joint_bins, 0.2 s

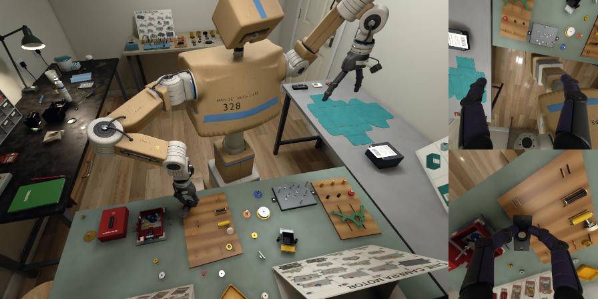R joints 92 58 -114 128 -71 -13 110, 272 -340 101, 0 0 -100, 68 74 0, 16, tips 0 -17 146, 0 16 147. L joints 165 28 -129 105 -84 61 -123, 298 282 478, 0 0 -100, 0 -100 0, 126, tips 0 75 146, 0 -74 147. Torso joints 587. Base. Camera 760 -382 888, -65 28 -71, 40 92 -1

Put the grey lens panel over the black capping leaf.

135 164 121 120 132 131 151 3 128 128 128 128 128 128 127 128 128 128 128 127 129 255 128 128 128 128 128 128 129 128 128 128
